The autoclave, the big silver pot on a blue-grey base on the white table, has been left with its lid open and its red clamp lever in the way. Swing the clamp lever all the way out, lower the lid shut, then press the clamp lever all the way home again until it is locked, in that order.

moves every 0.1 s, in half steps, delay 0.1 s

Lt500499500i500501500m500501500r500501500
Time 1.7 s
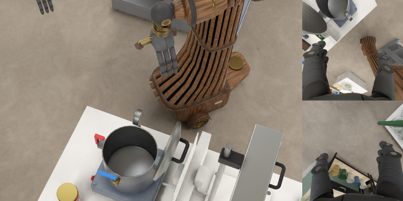C562 R374960634500600500539500408126t500425645i523574647m500574647r477574647e449929666 L509870494500600500461500592126t500576645i523426647m500426647r477426647e588818527

L490502497504494505500t500491500i500509500m500509500r500509500
L474506493509486512500t500488500i500512500m500512500r500512500
L455516487516476520500t500489500i500511500m500511500r500511500
L436526483523466528500t500491500i500511500m500511500r500511500
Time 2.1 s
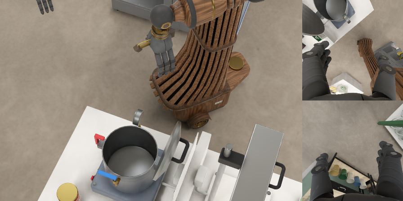C562 R374960634500600500539500408126t500425645i523574647m500574647r477574647e449929666 L505871493494600505454493589114t500567645i523436647m500436647r477436647e587818526

L425532481529460532500t500493500i500511500m500511500r500511500
L419536483531458533500t500494500i500511500m500511500r500511500
L421540487536458534500t500494500i500511500m500511500r500511500
L424542490538458533500t500493500i500511500m500511500r500511500
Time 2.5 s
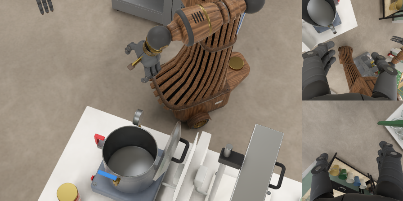C562 R374960634500600500539500408126t500425645i523574647m500574647r477574647e449929666 L488878489467592520435462566093t500559646i523448647m500448647r477448647e582824520

L428540490538458533500t500492499i500511500m500511500r500511500
L433540492540458532500t500491499i500511500m500511500r500511500
L440540492541460530500t500490500i500505500m500505500r500505500
L446538492543460529500t500490500i500505500m500505500r500505500
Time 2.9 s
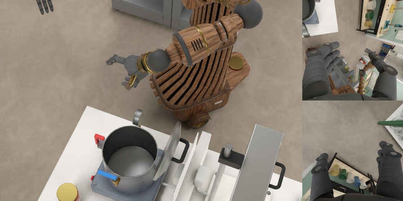C562 R374960634500600500539500408126t500425645i523574647m500574647r477574647e449929666 L471887487439573531433432529073t500551645i523461647m500461647r477461647e581834512

L450536493543458529500t500490500
R501498502 L457534492542458527500t500490500
L462530490543458525500t500494499i500506499m500506499r500506499
L468528488543458525500t500497500i500501500m500501500r500501500
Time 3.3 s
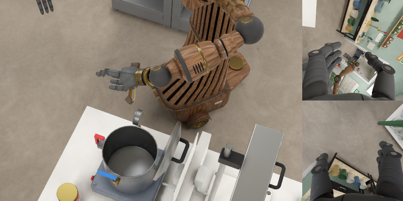C562 R374960634500600500539500408126t500425645i523574647m500574647r477574647e449929666 L460894485417549528446417484059t500540645i523464647m500464647r477464647e584848506

L474528486542456523500t500493499i500504499m500504499r500504499
L479528484544456520500t500498500i500498500m500498500r500498500
L487526481543456518500t500499500
L492526479542456516500e528598494
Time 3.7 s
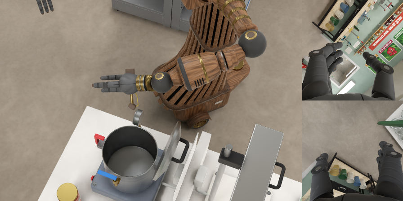C562 R374960634500600500539500408126t500425645i523574647m500574647r477574647e449929666 L455900481404527510472423443052t500536645i523466646m500466646r477466646e589864502

L494522479540456517500e521584499
L497518480540458517500
L502518482536464512500
L505516485528472507500
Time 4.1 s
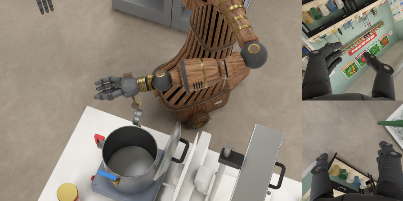C562 R374960634500600500539500408126t500425645i523574647m500574647r477574647e449929666 L454905476402516486503444417055t500537645i523465646m500465646r477465646e593881502

L507510489521478505500
L507508489519480506500e505536502
L507510489519480506500e507568506
L507514485527474505500
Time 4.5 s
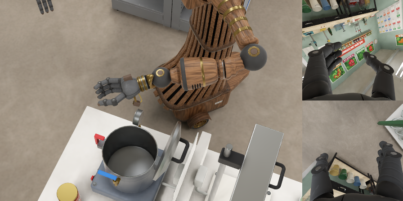C562 R374960635500600500539500408126t500425645i523574647m500574647r477574647e449929666 L455908473405515471520459411055t500537645i523465646m500465646r477465646e594885502

L511520479538464505500
L513524476545458507500
L513522476547456506500
L513524478548456504500
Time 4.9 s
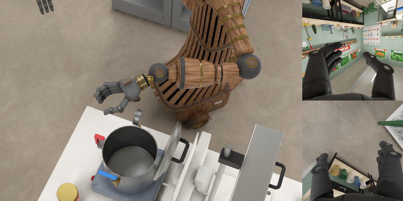C562 R374960634500600500539500408126t500425645i523574647m500574647r477574647e449929666 L458913467415523452546487412055t500537645i523465646m500465646r477465646e593904505

L513524476549458501500
L509524478549460501500
L505522483551460499500
L500518489550464497500
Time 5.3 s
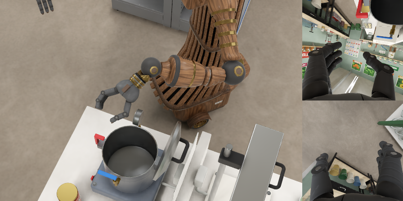C562 R374960634500600500539500408126t500425645i523574647m500574647r477574647e449929666 L460919462432543440571518432055t500537645i523465646m500465646r477465646e581922509

L495514493547470495500
L493510498539476496500
L494506500528484496500
L498502501516492496500
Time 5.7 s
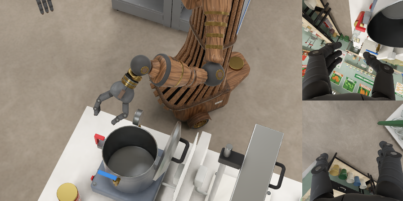C562 R374960634500600500539500408126t500425645i523574647m500574647r477574647e449929666 L459922461446564445584535457055t500537645i523465646m500465646r477465646e562930512

L503500501506496498500
hold
L502498499
hold
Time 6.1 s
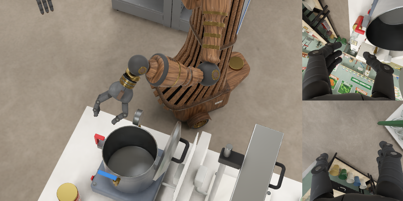C562 R374960634500600500539500408126t500425645i523574647m500574647r477574647e449929666 L459922462448567447585535461055t500537645i523465646m500465646r477465646e558931513

L495514493
L491534482
L488554473
L486564469
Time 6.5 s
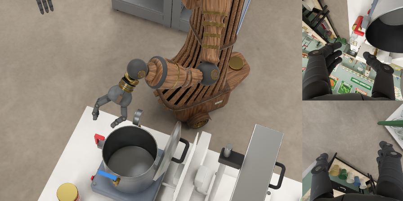C562 R374960634500600500539500408126t500425645i523574647m500574647r477574647e449929666 L457927459448567447585535461055t500537645i523465646m500465646r477465646e557932514

L486564473
L491558480
L490548489
L488540496
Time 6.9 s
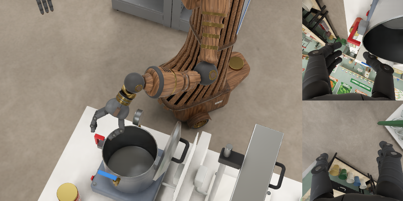C562 R374960634500600500539500408126t500425645i523574647m500574647r477574647e449929666 L455941453448567447585535461055t500537645i523465646m500465646r477465646e556936517

L484526502
L477510508
L473494512
L469484514
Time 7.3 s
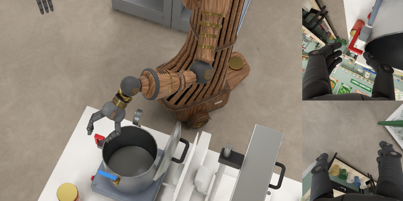C562 R374960634500600500539500408126t500425645i523574647m500574647r477574647e449929666 L450946454448567447585535461055t500537645i523465646m500465646r477465646e552940520

L461482516
L450482520
L442488523t500488499
R494504502 L439498525t500484499
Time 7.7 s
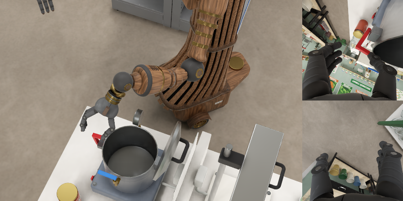C562 R375959634500600500539500408126t500425645i523574647m500574647r477574647e449929666 L444943457449567447586535462067t500549645i523465646m500465646r477465646e542941524

L439512525t500482499
L441522524t500480499
L450528520503502501500t500481499
L459530517t500482499
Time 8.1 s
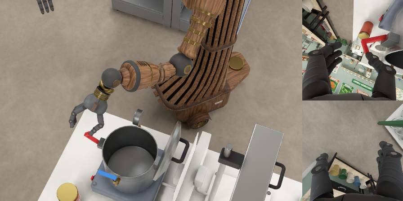C562 R375960634500600500539500408126t500425645i523574647m500574647r477574647e449929666 L433945461449567446586534461060t500542645i523465646m500465646r477465646e531941530

L467530514t500484498
L471528513t500486498
L476520511
hold
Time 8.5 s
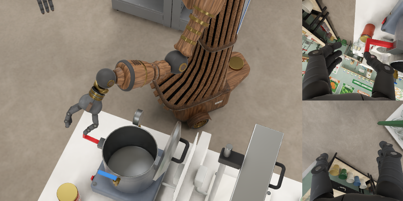C562 R375959634500600500539500408126t500425645i523574647m500574647r477574647e449929666 L429948463450567446586533461056t500538645i523465646m500465646r477465646e526942534

hold
hold
L496498499507502502500t500485498
L514476491509502501500
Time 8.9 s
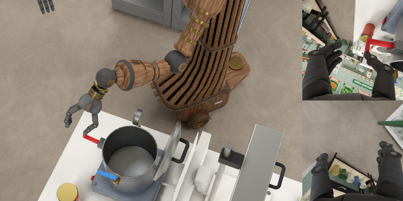C562 R375960634500600500539500408126t500425645i523574647m500574647r477574647e449929666 L429948463450568446586532461056t500538645i523465646m500465646r477465646e526942534

L537448478506502500500t500486498
L560426467503502497500t500495499
L575420462502502495500t500507501
L577422459504500494500t500511501
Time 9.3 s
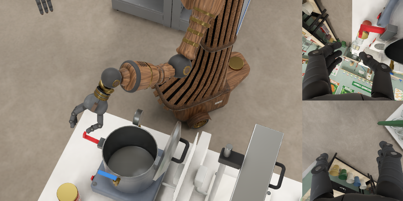C562 R374960634500600500539500408126t500425645i523574647m500574647r477574647e449929666 L438937457451571449586531461044t500526643i523465646m500465646r477465646e531937526

R502498499 L574426458504500494500t500510501
L570430457502502495500
L570430459502502495500
L574430458502500495500
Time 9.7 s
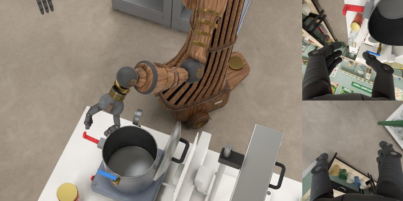C562 R374960634500600500539500408126t500425645i523574647m500574647r477574647e449929666 L454921448453574451587529460054t500536644i523465646m500465646r477465646e541927514

R503498501 L576430457502500495500
L579430458502500495500
L579434458502500495500
L578436457502500495500
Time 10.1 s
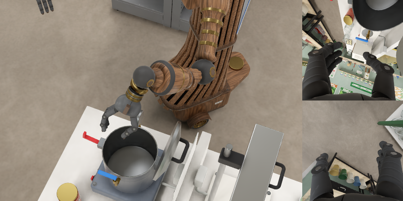C562 R375960634500600500539500408126t500425645i523574647m500574647r477574647e449929666 L471905439456576452588526461054t500536644i523465646m500465646r477465646e551915505

L580440456502500495500
L582444455504500494500
L586448456504500492500
L588454455502502493500
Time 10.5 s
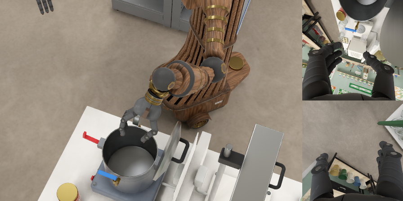C562 R374960634500600500539500408126t500425645i523574647m500574647r477574647e449929666 L489893429459579455589524461055t500536644i523465646m500465646r477465646e559904500

L589470457504502492500
L584486461504500492500
L569506468503500490500
L554522478503500490500
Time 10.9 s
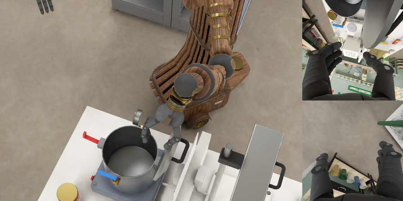C562 R374960634500600500539500408126t500425645i523574647m500574647r477574647e449929666 L508888420463583457590520461055t500536644i523465646m500465646r477465646e566895498

L536538489504500492500
L522546496502500495500
L505544502
L490532508499500498500
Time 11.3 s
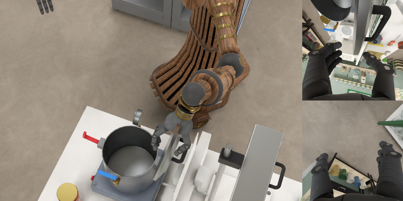C562 R374960634500600500539500408126t500425645i523574647m500574647r477574647e449929666 L515896417468585459591516461055t500536644i523465646m500465646r477465646e575894499

L475512513497502499500
L462498518495502498500
L449492523492502496500
L434494529490502497500
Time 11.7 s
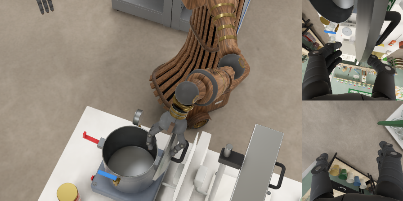C562 R375960634500600500539500408126t500425645i523574647m500574647r477574647e449929666 L509899420469585457591513460059t500541645i523465646m500465646r477465646e575896499

L419500534490502495500t500494500
L408506540487504494500t500493500
L404516540487504494500t500492500
L407526538487502494500t500491500
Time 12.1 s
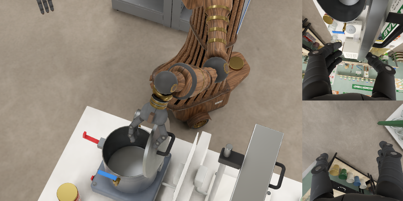C562 R375960634500600500539500408126t500425645i523574647m500574647r477574647e449929666 L493899427471582450590505457059t500541645i523465646m500465646r477465646e561904500

L411534537486502492500
L417540535488502491500t500492500
L421548533488502491500
L424556532488502491500
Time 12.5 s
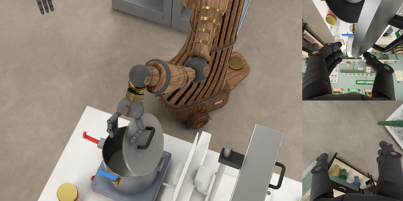C562 R375960634500600500539500408126t500425645i523574647m500574647r477574647e449929666 L475906434476578443590495456054t500536645i523465646m500465646r477465646e544914506

L427562529488500490500
L435566526488500490500t500497499
L445570524490500491500t500498499
L454570521490500491500t500499499
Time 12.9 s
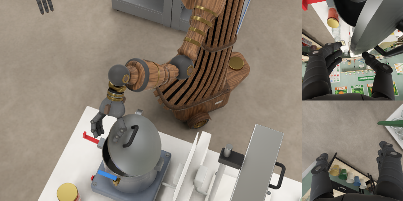C562 R374960634500600500539500408126t500425645i523574647m500574647r477574647e449929666 L460920440481574436589484456052t500533645i523465646m500465646r477465646e531924516

L465566515490500491500t500501500
L473562512492500490500
L478556510493500492500t500502500
L481552507493500494500t500503500
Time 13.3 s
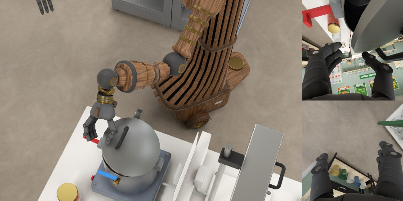C562 R374960634500600500539500408126t500425645i523574647m500574647r477574647e449929666 L452934443487571431587475458052t500534645i523465646m500465646r477465646e525931525

L485546505495500493500
L491538503496500495500t500503500
L494532502497500497500
L496528501497500497500
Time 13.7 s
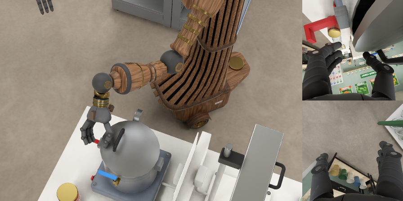C562 R374960634500600500539500408126t500425645i523574647m500574647r477574647e449929666 L449944444490569428586470459054t500536645i523465646m500465646r477465646e522935529

L497522503497500497500
L499514503
L500508500499500498500
L500506500
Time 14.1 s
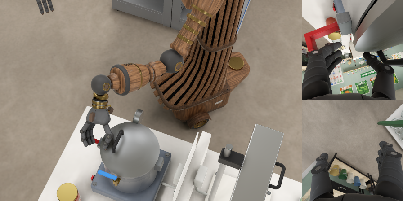C562 R374960634500600500539500408126t500425645i523574647m500574647r477574647e449929666 L449949445491568427585467459055t500537645i523465646m500465646r477465646e522936531

L500504500t500501501
L500506500
L500506500
L500506500499500498500
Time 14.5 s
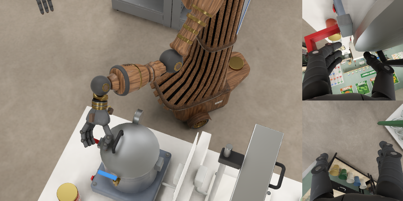C562 R374960634500600500539500408126t500425645i523574647m500574647r477574647e449929666 L449950445492568427585466459056t500538645i523465646m500465646r477465646e522936532

L500504500
L501504502
L501506502t500499500
L500508500
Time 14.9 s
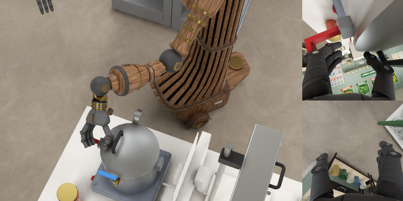C562 R374960634500600500539500408126t500425645i523574647m500574647r477574647e449929666 L449951445492568427585466459057t500538646i523465646m500465646r477465646e522937532

L500508500
Lt500498499
hold
Lt500497499
L501504502500498500500
